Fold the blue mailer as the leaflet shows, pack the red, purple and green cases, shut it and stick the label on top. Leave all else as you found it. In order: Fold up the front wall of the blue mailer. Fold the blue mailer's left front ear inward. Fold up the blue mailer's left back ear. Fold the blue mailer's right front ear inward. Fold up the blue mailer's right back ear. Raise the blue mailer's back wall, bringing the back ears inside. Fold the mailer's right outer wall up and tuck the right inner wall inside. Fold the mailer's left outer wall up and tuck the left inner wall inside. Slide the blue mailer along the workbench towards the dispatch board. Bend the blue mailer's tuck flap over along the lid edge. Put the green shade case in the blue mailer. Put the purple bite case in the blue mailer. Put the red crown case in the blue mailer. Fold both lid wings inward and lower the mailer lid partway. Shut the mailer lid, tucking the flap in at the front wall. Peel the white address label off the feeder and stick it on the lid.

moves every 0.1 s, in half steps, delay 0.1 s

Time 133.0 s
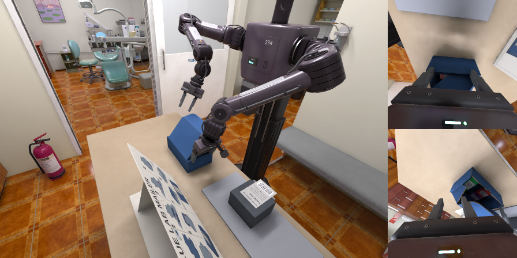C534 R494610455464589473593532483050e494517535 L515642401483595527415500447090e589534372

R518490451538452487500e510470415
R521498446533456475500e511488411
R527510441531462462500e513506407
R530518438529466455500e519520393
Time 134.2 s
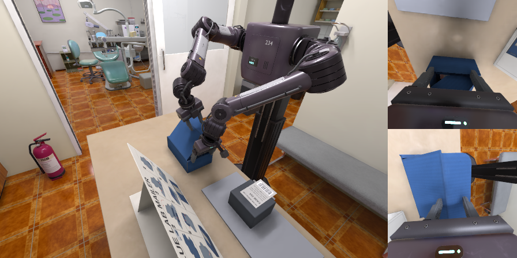C534 R509617426531593520579464550050e515523479 L515642400483595527415500447090e589534372

hold
R499502502
R499504502499500502500
R499510504494500511500
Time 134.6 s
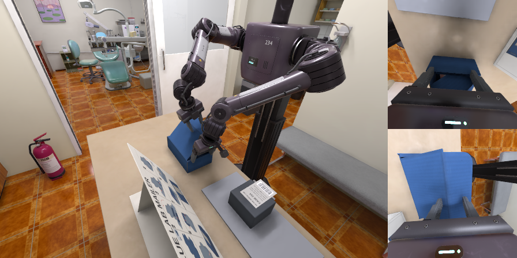C534 R510618426530593519579464550050e515523479 L515642401484595527415500447090e589534372

R499514504487500521500
R497514503483502528500
R496514501483502528500
R496514501483502528500
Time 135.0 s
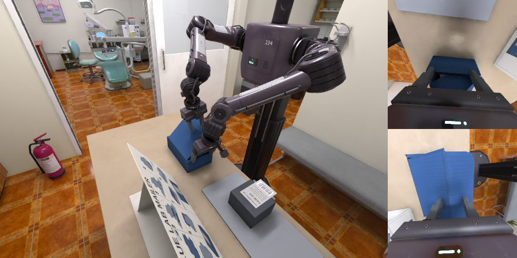C534 R509621426512599508584486552050e507521489 L515642401484595526415500447090e589534372

R496514501483502528500
R496512501483500528500
R496514499483500528500
R492522498486500525500
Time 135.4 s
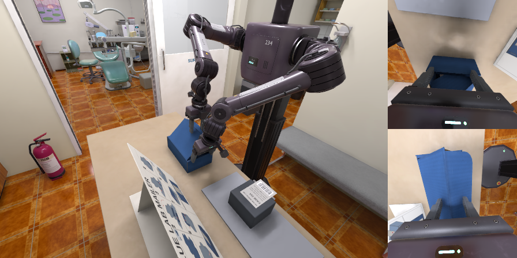C534 R509624426490599494585512552050e504519494 L515642401484595527415500447090e589534372

R487530494488500519500
R483534493496500507500
R482530492504500495500
R485520493
